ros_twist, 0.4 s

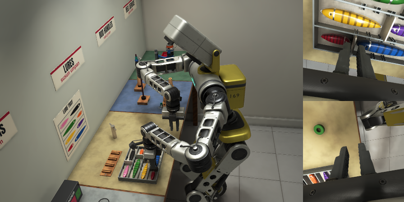R 225 49 90, -1 0 -100, -96 26 0, 19. L 354 249 47, 0 -1 -100, -27 -96 1, 13. Base. Camera 337 1238 1033, -1 -84 -54, -99 7 -10

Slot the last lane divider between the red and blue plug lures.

right_twist: {linear: {x: 0.000, y: 0.000, z: 0.000}, angular: {x: 0.00, y: 0.00, z: 0.00}}
right_gripper: {position: 0.019}
left_twist: {linear: {x: -0.001, y: 0.012, z: 0.091}, angular: {x: -0.01, y: 0.02, z: 0.00}}
left_gripper: {position: 0.053}
cmd_vel: {linear: {x: 0.000, y: 0.000}, angular: {z: 0.000}}
